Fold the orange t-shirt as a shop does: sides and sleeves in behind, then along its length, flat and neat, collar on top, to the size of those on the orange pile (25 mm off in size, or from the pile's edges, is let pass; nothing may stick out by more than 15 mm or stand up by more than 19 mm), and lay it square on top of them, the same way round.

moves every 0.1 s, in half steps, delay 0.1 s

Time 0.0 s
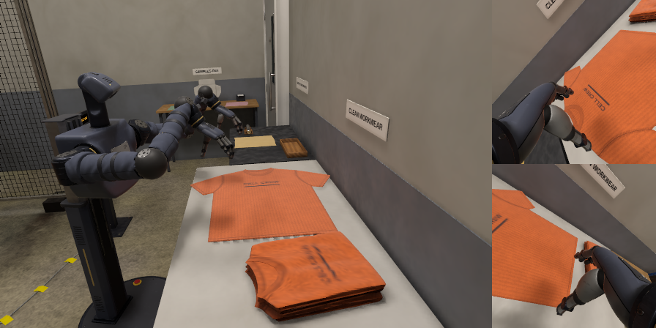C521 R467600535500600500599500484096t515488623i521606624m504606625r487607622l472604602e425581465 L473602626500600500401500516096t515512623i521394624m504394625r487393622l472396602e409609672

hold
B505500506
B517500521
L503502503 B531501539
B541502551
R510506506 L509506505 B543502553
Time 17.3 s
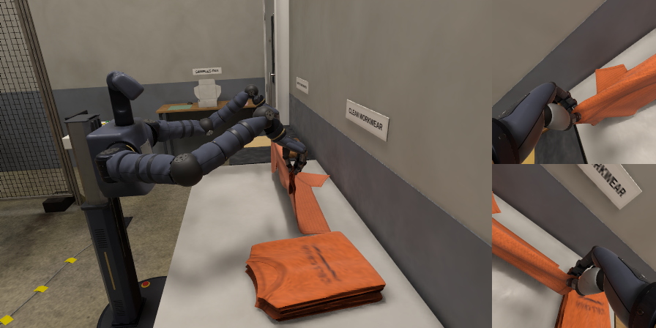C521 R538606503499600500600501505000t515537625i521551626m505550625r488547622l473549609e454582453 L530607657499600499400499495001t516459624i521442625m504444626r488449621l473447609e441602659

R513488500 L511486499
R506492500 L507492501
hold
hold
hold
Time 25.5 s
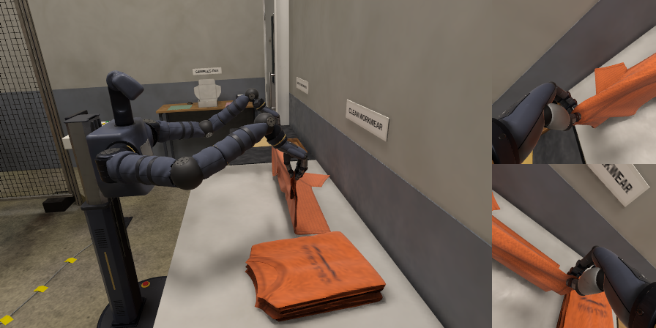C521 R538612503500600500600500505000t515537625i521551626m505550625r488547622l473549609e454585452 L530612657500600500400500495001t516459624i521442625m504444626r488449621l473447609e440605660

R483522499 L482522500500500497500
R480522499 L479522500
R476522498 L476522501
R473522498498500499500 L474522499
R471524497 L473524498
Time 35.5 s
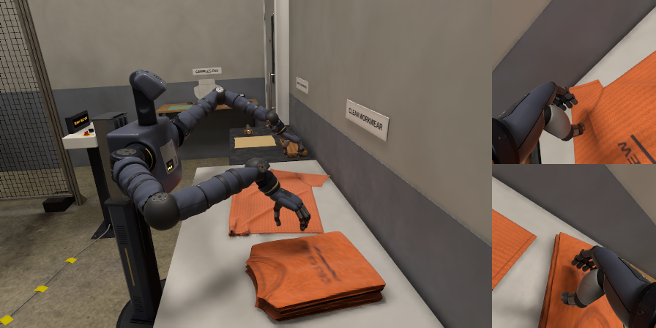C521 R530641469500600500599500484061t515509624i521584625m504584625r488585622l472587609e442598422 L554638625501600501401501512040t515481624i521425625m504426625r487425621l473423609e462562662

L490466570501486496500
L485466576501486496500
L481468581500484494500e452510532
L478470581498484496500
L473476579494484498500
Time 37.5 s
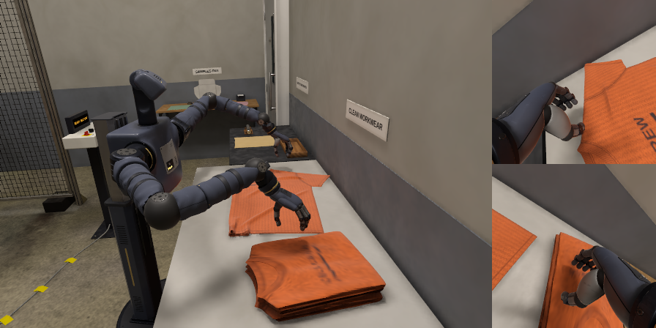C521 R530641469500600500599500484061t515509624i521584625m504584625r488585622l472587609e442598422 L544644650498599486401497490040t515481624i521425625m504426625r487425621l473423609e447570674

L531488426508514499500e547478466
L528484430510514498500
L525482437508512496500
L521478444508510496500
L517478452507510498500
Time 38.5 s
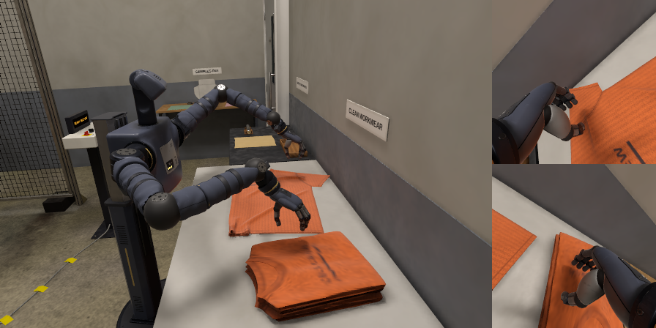C521 R530641469500600500599500484061t515509624i521584625m504584625r488585622l472587609e442598422 L555637621500600500400500509040t515481624i521425625m504426625r487425621l473423609e465559658

hold
hold
hold
L499498504
L496494517501498498500
L495486537504496498500
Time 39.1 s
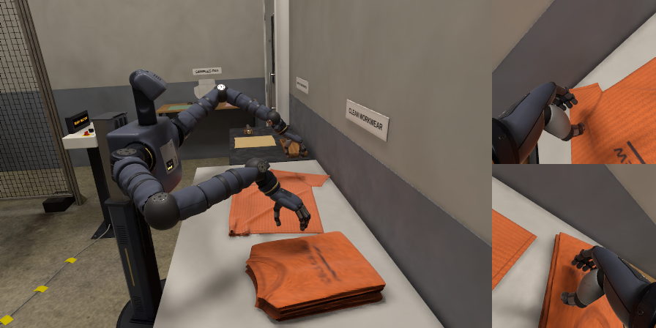C521 R530641469500600500599500484061t515509624i521584625m504584625r488585622l472587609e442598422 L555637621500600500400500509040t515481624i521425625m504426625r487425621l473423609e465559658

L490480555505492497500
L486474572505490497500
L479474587505488497500
L473476597507486498500e442524547
L466482599507486498500
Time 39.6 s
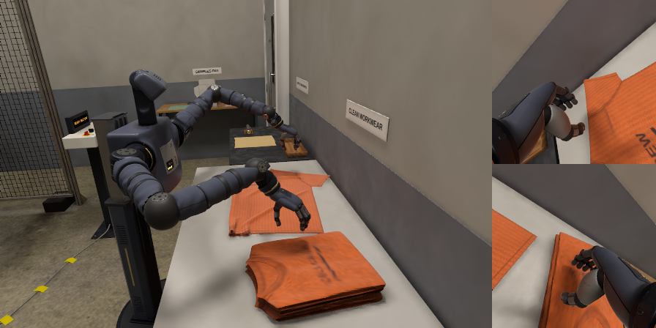C521 R530641469500600500599500484061t515509624i521584625m504584625r488585622l472587609e442598422 L551631641503600505400503500040t515481624i521425625m504426625r487425621l473423609e455560666

L458490596506486500500
L455500588503486500500
L454512576502486501500
L457526558500490503500
L463534537497494503500
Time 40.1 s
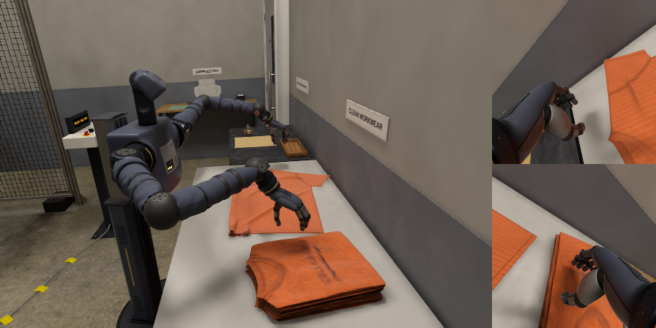C521 R530640469500600500599500484061t515509624i521584625m504584625r488585622l472587609e442598422 L540631665503600508401504487040t515481624i521425625m504426625r487425621l473423609e438573678

L471540515496496505500
L481542494496500505500
L491540474495504503500e501594496
L499534457495508503500e514600486
L510526445495510503500e525584479
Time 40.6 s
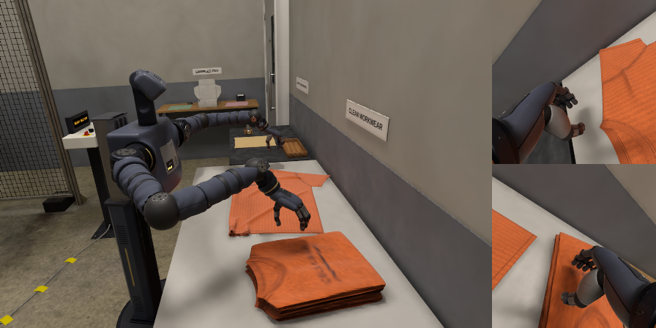C521 R530640469500600500599500484061t515509624i521584625m504584625r488585622l472587609e442598422 L534642664500600503401500487040t515481624i521425625m504426625r487425621l473423609e432599682

L515518442496510502500e532570475
L516510440497512500500e533560473
L517504443498512499500e533548473
L516500450498510499500e531536476
L512496461498506499500e524526481
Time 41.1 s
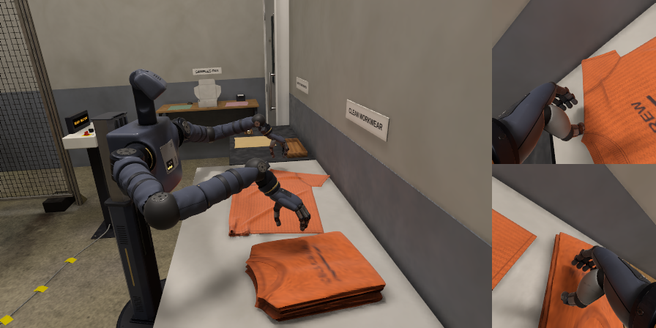C521 R530641469500600500599500484061t515509624i521584625m504584625r488585622l472587609e442598422 L538645648499600500400499497040t515481624i521425625m504426625r487425621l473423609e441618675

L508498472500504500500
L504498485500504500500
L501498496
hold
L500500500
hold
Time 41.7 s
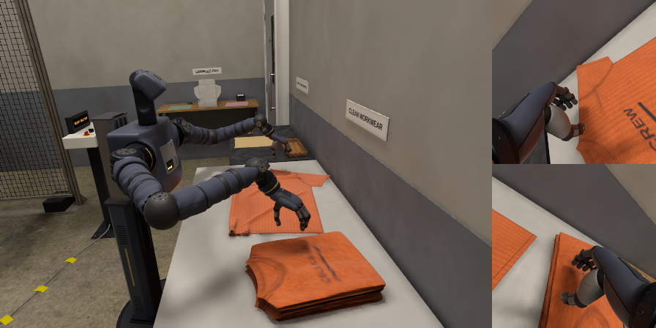C521 R530640469500600500599500484061t515509624i521584625m504584625r488585622l472587609e442598422 L540644643500600500400500501040t515481624i521425625m504426625r487425621l473423609e445622672

L504500498
L515500492
L527500486501498498500
L538502483
L546504479500498500500
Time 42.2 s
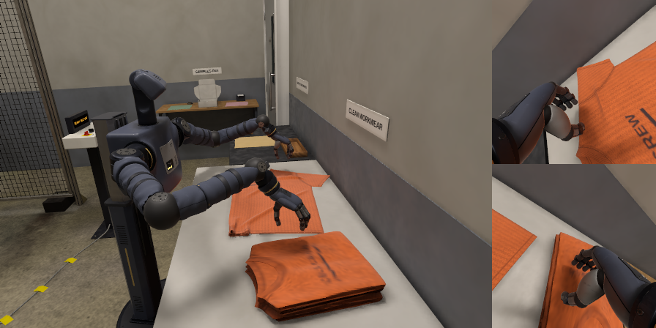C521 R530640469500600500599500484061t515509624i521584625m504584625r488585622l472587609e442598422 L544645641500600500400500500040t515481624i521425625m504426625r487425621l473423609e449623669

L552506476498498499500
L555508476
L559510477501496498500
L562510476
L565514476
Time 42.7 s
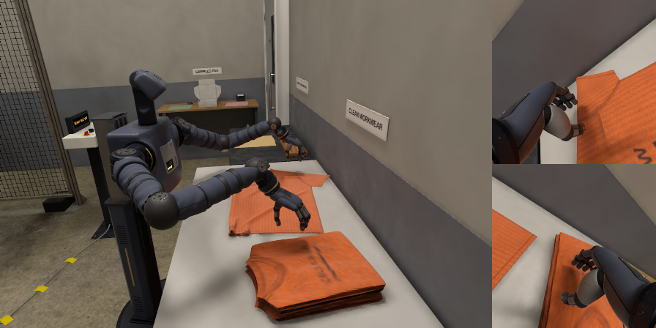C521 R530640469500600500599500484061t515509624i521584625m504584625r488585622l472587609e442598422 L560647635500600500400500497040t515481624i521425625m504426625r487425621l473423609e462627658

L563518478500498500500
L565524479
L564530480500498497500
L558536484
L549538489501498498500
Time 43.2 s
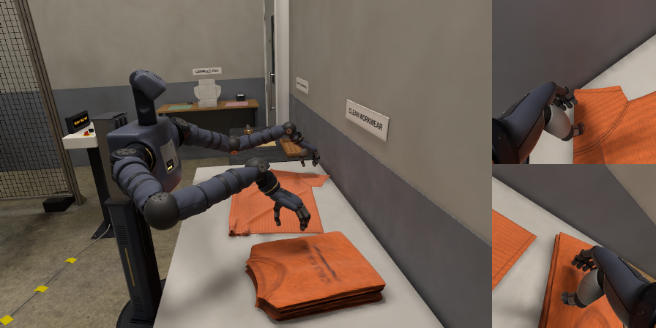C521 R530641469500600500599500484061t515509624i521584625m504584625r488585622l472587609e442598422 L578653629500600499400500496040t515481624i521425625m504426625r487425621l473423609e476626644

L535538493
L525536495
L517534499
L508528499
hold
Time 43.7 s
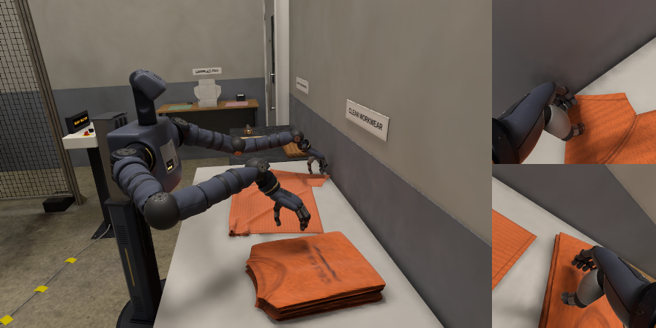C521 R530641469500600500599500484061t515509624i521584625m504584625r488585622l472587609e442598422 L586663627500600500400500495040t515481624i521425625m504426625r487425621l473423609e482624634

L502504501
hold
hold
L498500499
L497506500500498500500
L497510500
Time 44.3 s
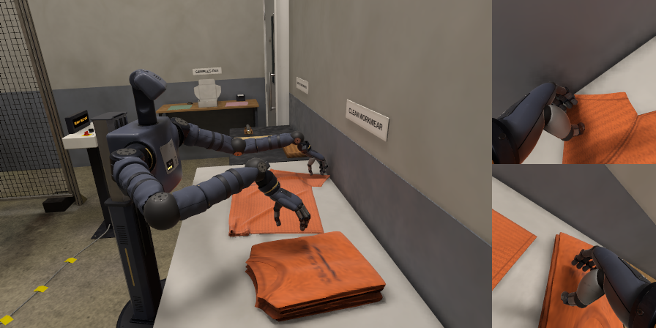C521 R530641469500600500599500484061t515509624i521584625m504584625r488585622l472587609e442598422 L586664627500600500400500495040t515481624i521425625m504426625r487425621l473423609e482625634

L498510499
L500510500
L500510500
L500508500
L500506500
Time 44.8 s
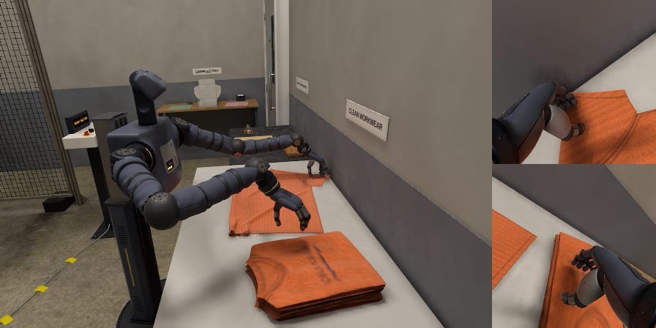C521 R530641469500600500599500484061t515509624i521584625m504584625r488585622l472587609e442598422 L586667627500600500400500495040t515481624i521425625m504426625r487425621l473423609e482626633

L500504500
L500504500
hold
hold
hold
L500504500
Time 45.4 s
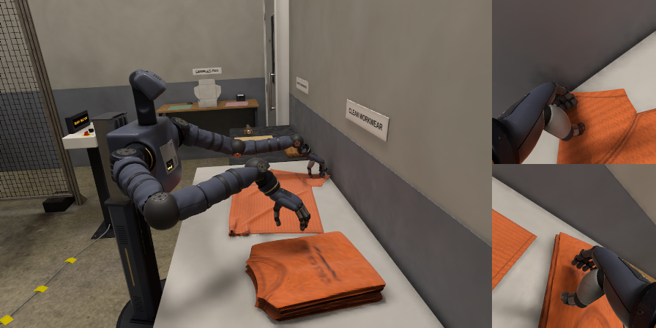C521 R530640469500600500599500484061t515509624i521584625m504584625r488585622l472587609e442598422 L586668627500600500400500495040t515481624i521426625m504426625r487425621l473423609e482626633

L500508500t500499500m500499500
L498510499
L500512500
hold
L500512500m500499501
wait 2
L499514502
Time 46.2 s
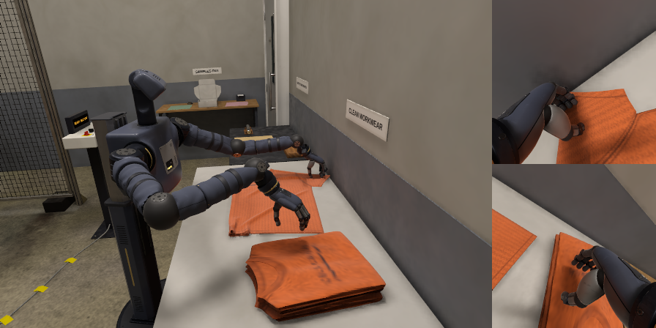C521 R529640469500600500599500484061t515509624i521584625m504584625r488585622l472587609e442598422 L586668627501600500400501495040t514481624i521426625m504426625r487425621l473423609e482626633

Li501500501
hold
Lt501499501
L500514500t501495500i500506499m500505500r500505500l500506500
L502514501i500507499
L503514500t500494500m500505500r500505500l500506500
L504514501i500505500m500505500r500505500l500505500
Lt500495500i500504500m500505500r500505500l500505500
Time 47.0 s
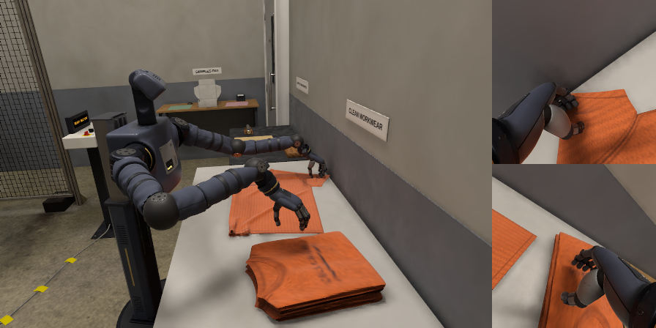C521 R529640469500600500599500484061t515509624i521584625m504584625r488585622l472587609e442598422 L586668627501600500400501495032t514478625i521432625m504431625r487430621l473429609e482626632

L503514503t501494500i500504500m500505500r500505500l500505500
L504512501t501494500i500505500m500505500r500505500l500505500
L504514501t501494500i500505500m500505500r500505500l500505500
L504514501t500493500i500505500m500505500r500505500l500505500
L503514503t500493500i500506500m500505500r500505500l500505500
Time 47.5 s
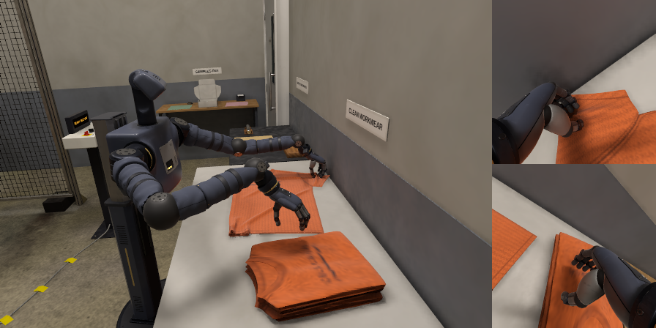C521 R529640469500600500599500484061t515509624i521584625m504584625r488585622l472587609e442598422 L587668627501600500400501495021t515474625i521437626m504438625r487438621l472437609e483625631

L503514503t500492499i500506500m500505500r500505500l500505500
L504514501t501492499i500507500m500505500r500505500l500505500
Lt501492499i500507499m500506499r500505500l500505500
L502512501i500507500m500506500r500505500l500505500
L502512501t500494500i500507499m500505500r500505500l500505500
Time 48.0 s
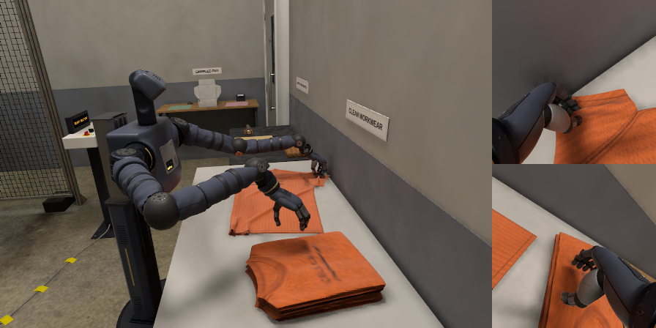C521 R529640469500600500599500484061t515509624i521584625m504584625r488585622l472587609e442598422 L589668627501600500400501495005t515465625i521445626m504445625r487446622l472445609e484624630

Lt500494500i500508498m500505500r500505500l500505500
Lt500493500m500506500r500505500
Lt501489497i499507498m500503499
Lt503477491i498512495m501507497
Lt504466485i497518492m501509495
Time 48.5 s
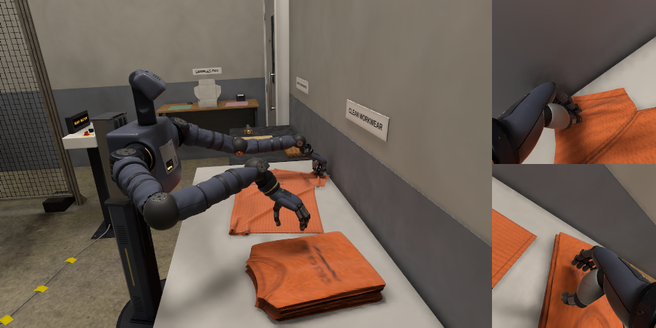C521 R529640469500600500599500484061t515509624i521584625m504584625r488585622l472587609e442598422 L589668627501600500400501495000t514463626i522450626m504450626r487452622l472451609e485624630

Lt505465484i497519491m501510495
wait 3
L499508504499500502500
L500502506t505467484
L502498507500500503500
L502494504
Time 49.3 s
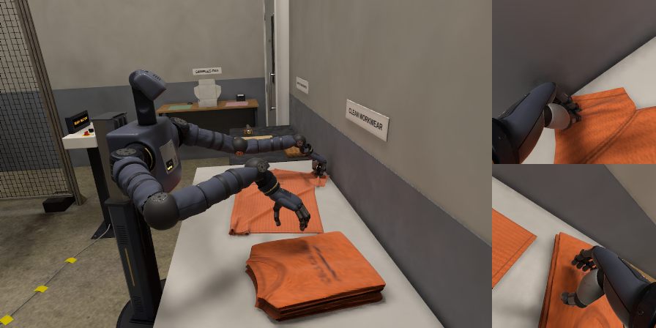C521 R529640469500600500599500484061t515509624i521584625m504584625r488585622l472587609e442598422 L589668627500600500400500495000t514461625i522450626m504451626r487453622l472451609e485623630

L502490501
L500488500
L500486500
L502488501
L503488500
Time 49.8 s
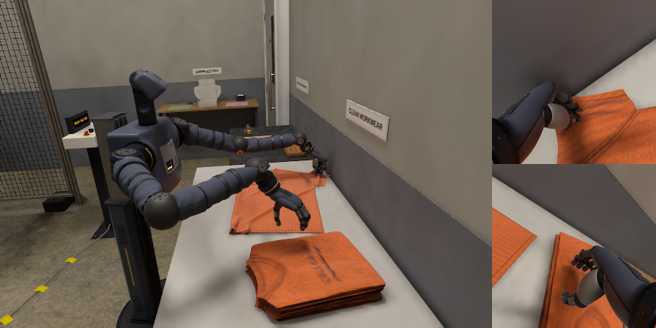C521 R530640469500600500599500484061t515509624i521584625m504584625r488585622l472587609e442598422 L589666628499600500400499495000t514461625i522450626m504451626r487453622l472451609e486622630

L503488500
L500488500
L500488500
L502488501
L503488500
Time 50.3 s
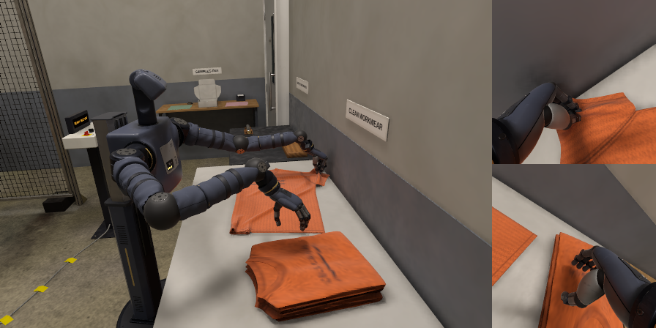C521 R530640469500600500599500484061t515509624i521584625m504584625r488585622l472587609e442598422 L589663628499600500400499495000t514461625i522450626m504451626r487453622l472451609e486620630

L501488498
L501488498
L500488500
L499490502
L499490502
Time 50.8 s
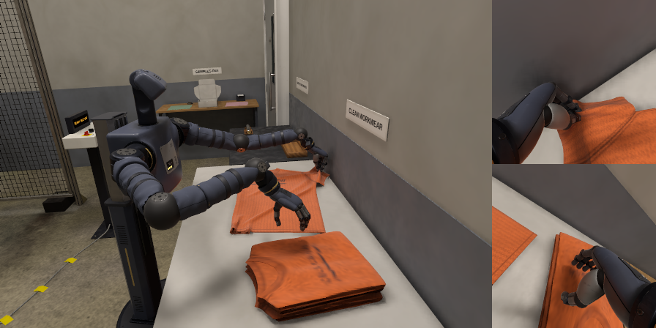C521 R530641469500600500599500484061t515509624i521584625m504584625r488585622l472587609e442598422 L590659628499600500400499495000t514461625i522450626m504451626r487453622l472451609e487619630

L500492500
hold
hold
hold
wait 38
L496498499
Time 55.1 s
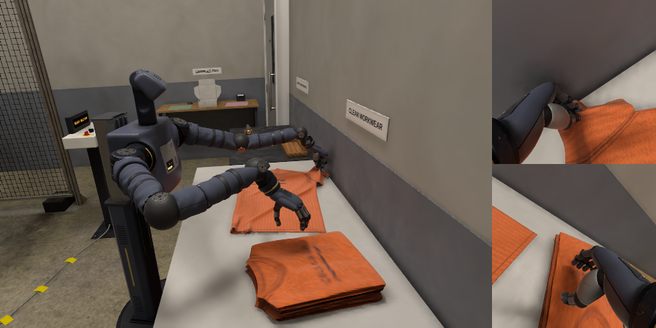C521 R530641469500600500599500484061t515509624i521584625m504584625r488585622l472587609e442598422 L590658628499600500400499495000t514461625i522450626m504451626r487453622l472451609e487618630

L491496498500502500500
L488496498
L488496498
L487498500
L487496500
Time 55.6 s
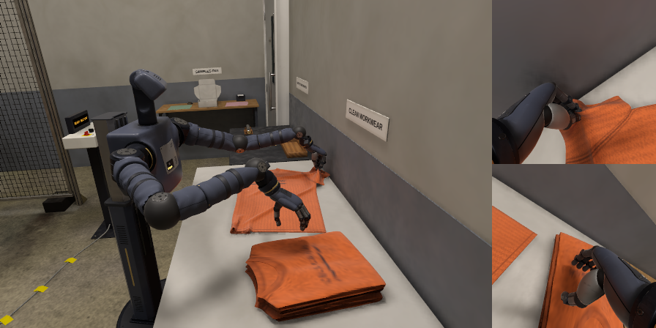C521 R530641469500600500599500484061t515509624i521584625m504584625r488585622l472587609e442598422 L588658627500600500400500496000t514461625i522450626m504450626r487453622l472451609e485620632

L488496498500500500500
L487496497
L486496498
L486496498
L484494497
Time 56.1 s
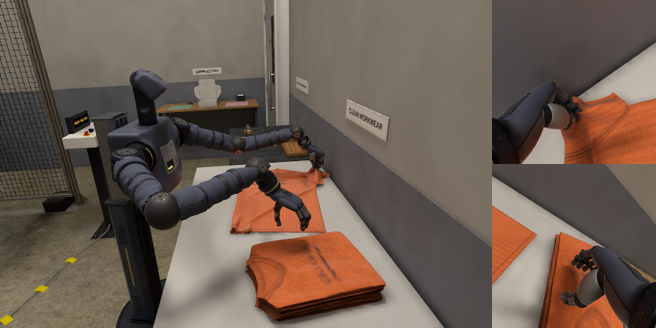C521 R530641469500600500599500484061t515509624i521584625m504584625r488585622l472587609e442598422 L585657627500600500400500496000t514460625i522449626m504450626r487453622l472451609e483623635

L484494497
L483494496
L483492496
L485492496
L496496499500500500500
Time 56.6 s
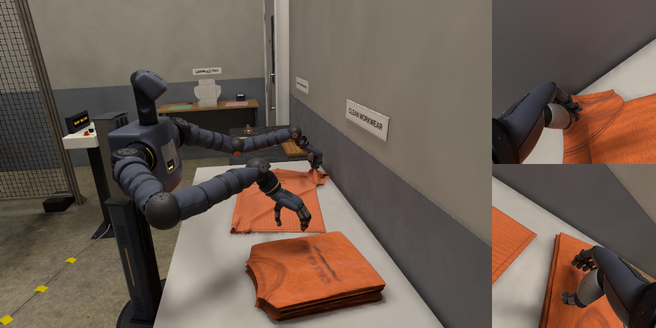C521 R530641469500600500599500484061t515509624i521584625m504584625r488585622l472587609e442598422 L583657627500600500400500496000t513458624i523448626m504448627r487453622l472451609e480625637

hold
hold
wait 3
L494492498
L497490497500500497500
L500488497500500494500
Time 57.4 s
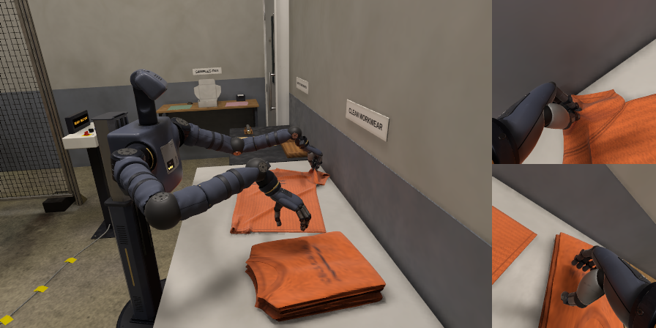C521 R530641469500600500599500484061t515509624i521584625m504584625r488585622l472587609e442598422 L583658627500600500400500495000t513458624i523448626m504448627r487453622l472451609e481625637

L501488498501500493500
L502488501501500493500
L502488501499500492500
L503488500499500492500
L506488500499500492500
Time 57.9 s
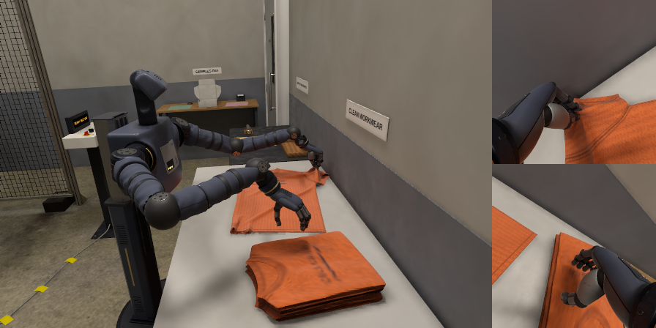C521 R530641469500600500599500484061t515509624i521584625m504584625r488585622l472587609e442598422 L585656628507600500400507495000t513458624i523448626m504448627r487453622l472451609e480626638

L506486500501500493500
L504488501501500493500
L504488501499500492500
L504488501499500492500
L506490500502500491500
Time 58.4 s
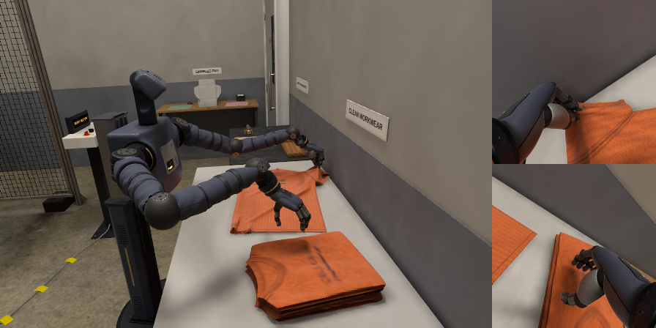C521 R530641469500600500599500484061t515509624i521584625m504584625r488585622l472587609e442598422 L587654628514599500401514495000t513458624i523448626m504448627r487453622l472451609e479627639

L506490500502500491500
L506488500499500492500
L506488502499500492500
L506490502501500493500
L506490502501500493500
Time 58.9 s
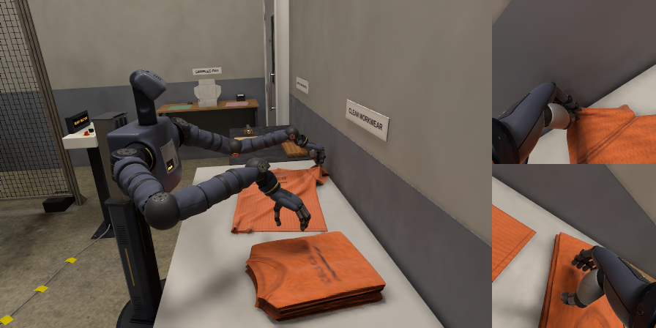C521 R530641469500600500599500484061t515509624i521584625m504584625r488585622l472587609e442598422 L589652628522598501403522495000t513458624i523448626m504448627r487453622l472451609e478628639

L506488502501500493500
L506488502501500493500
L504488501500500494500
L502488501500500494500
L502486501500500494500
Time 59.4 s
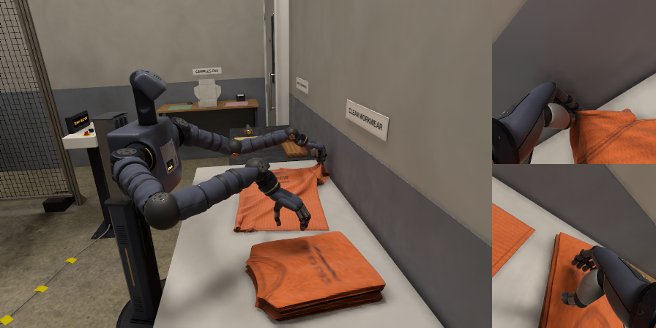C521 R530641469500600500599500484061t515509624i521584625m504584625r488585622l472587609e442598422 L592650629527596501404528496000t513458624i523448626m504448627r487453622l472451609e478628639

L502486501500500494500
L503484500501500493500
L502484501
L500484500501500496500
L500484500
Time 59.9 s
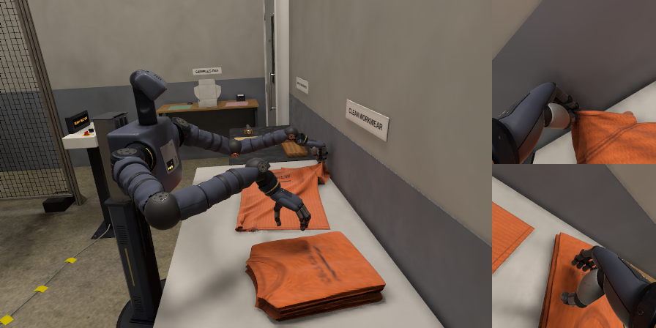C521 R530641469500600500599500484061t515509624i521584625m504584625r488585622l472587609e442598422 L593647629532595502405532496000t513458624i523448626m504448627r487453622l472451609e477628640

L498488499500500497500
hold
hold
hold
L496492499
L493496499500500500500
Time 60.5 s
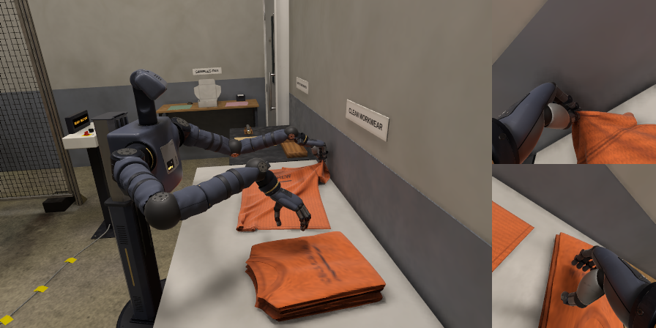C521 R530641469500600500599500484061t515509624i521584625m504584625r488585622l472587609e442598422 L594647630534594502406534496000t513458624i523448626m504448627r487453622l472451609e477628640

L491498498
L491502498
L490502499499500502500
L490502499500500503500
L493504499
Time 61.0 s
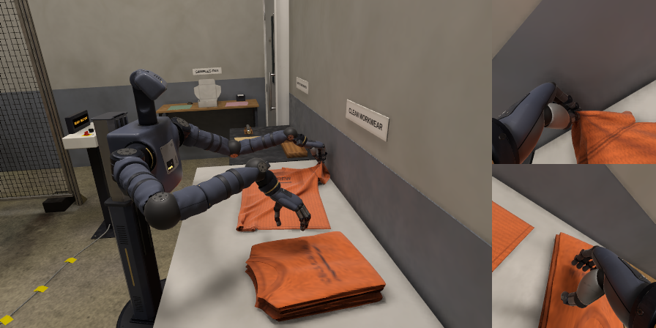C521 R530641469500600500599500484061t515509624i521584625m504584625r488585622l472587609e442598422 L592648630533595501406533495000t513458624i523448626m504448627r487453622l472451609e476629640

L493506499500500503500
L491506498
L491506498
L490506499499500502500
L492506501
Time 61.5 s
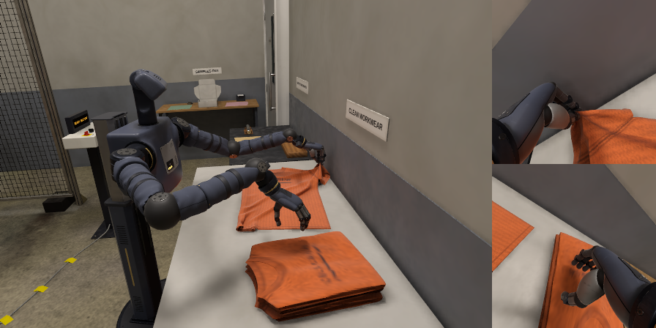C521 R530641469500600500599500484061t515509624i521584625m504584625r488585622l472587609e442598422 L591651629531595501405531495000t513458624i523448626m504448627r487453622l472451609e475630641

L493506499500500503500
L491506498
L491506498500500503500
L490508499
L491508498
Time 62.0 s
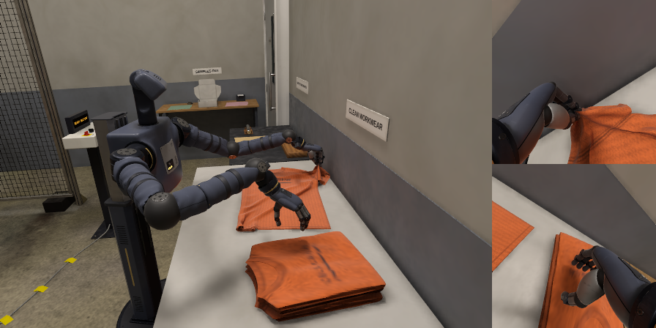C521 R530641469500600500599500484061t515509624i521584625m504584625r488585622l472587609e442598422 L589653629529596501404529495000t513458624i523448626m504448627r487453622l472451609e474631641

L493506499500500503500
L492504501
L490506499500500503500
L490506499
L490504499499500502500
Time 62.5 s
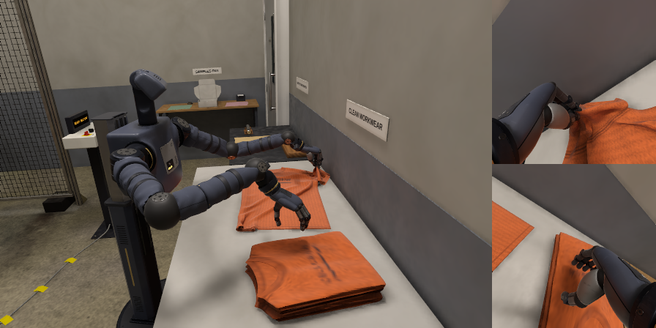C521 R530641469500600500599500484061t515509624i521584625m504584625r488585622l472587609e442598422 L587656629527596501404527495000t513458624i523448626m504448627r487453622l472451609e473632642

L488504498500500503500
L488504498500500503500
L488504498
L488502498500500503500
L487500500
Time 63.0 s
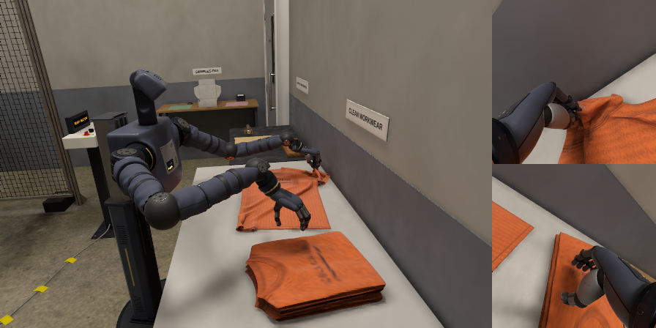C521 R530641469500600500599500484061t515509624i521584625m504584625r488585622l472587609e442598422 L584658629525597501403525495000t513458624i523448626m504448627r487453622l472451609e472634643

L486500498499500502500
L486500498499500502500
L486498498500500503500
L484498497
L483498496500500503500
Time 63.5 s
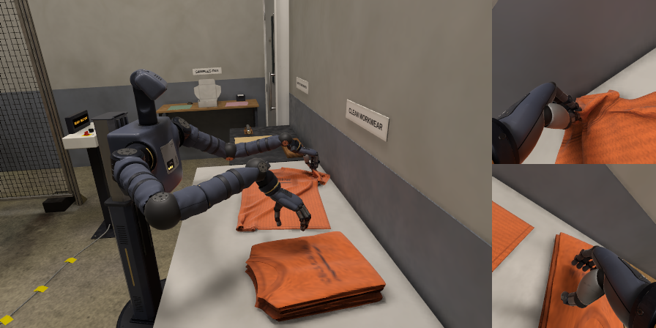C521 R530641469500600500599500484061t515509624i521584625m504584625r488585622l472587609e442598422 L582659629524597501403524495000t513458624i523448626m504448627r487453622l472451609e470634644

L481498497
L481496497
L480494496499500502500
L480492496t505472486
L477494496500500503500
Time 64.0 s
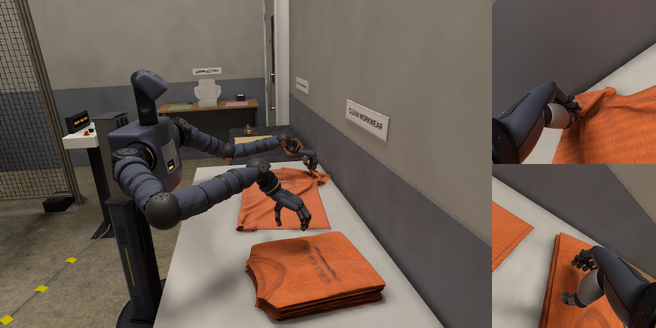C521 R530641469500600500599500484061t515509624i521584625m504584625r488585622l472587609e442598422 L579660628523597501403523495000t513456624i523447627m504446628r487453622l472451609e468635646

L477494496
L498490499500500500500
hold
hold
L493496496
